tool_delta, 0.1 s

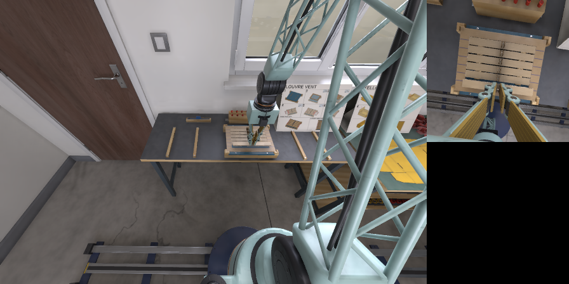R 222 611 517, 1 100 0, 100 -1 -1, 10. Base. Head 0 50. Camera 707, 0 77 64, 100 0 0

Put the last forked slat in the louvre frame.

R500497512501500500490 B500500500
